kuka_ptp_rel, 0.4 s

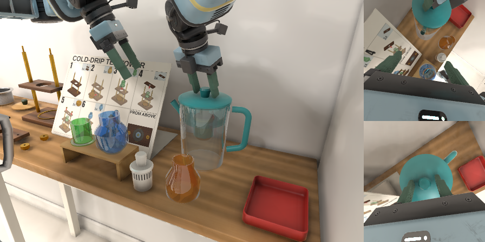R joints 117 16 -117 92 -97 59 -108, 540 -50 220, 37 4 -93, 14 -99 1, 52. L joints 95 40 -81 131 68 -79 52, 390 73 275, 36 -31 -88, -64 -77 1, 110. Torso joints 505. Base. Camera 97 -513 412, 56 72 -41, 79 -62 0

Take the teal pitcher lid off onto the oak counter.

R: PTP_REL {A1 -0.04, A2 -0.02, A3 -0.02, A4 0.01, A5 -0.06, A6 -0.03, A7 0.06}
R: GRIP(12.4)
